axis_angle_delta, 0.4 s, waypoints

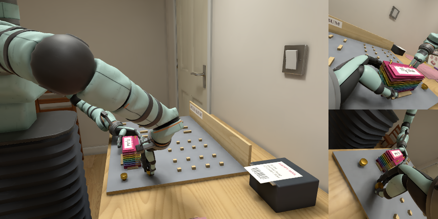R 392 -261 35, 0 0 -100, -19 98 0, 14, tips 12 25 105, 21 50 106, 6 52 105. L 363 -73 45, -11 -93 -34, -99 11 1, 72, tips 13 3 104, 18 -82 105, 3 -81 105. Base. Camera 271 -861 392, 27 92 -27, 96 -29 -4

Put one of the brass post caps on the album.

right position: -0.1 0.4 4.0; rotation: 0.01 0.00 1.00 3.2; gripper: 0.1; thumb: 0.1 0.9 -0.2; index: -0.2 -0.7 -0.2; middle: 0.0 -0.4 -0.1
left position: 0.0 0.0 0.0; gripper: 7.2; index: 0.0 0.0 0.0; middle: 0.0 -0.1 0.0
base: 0.0 0.0 0.0
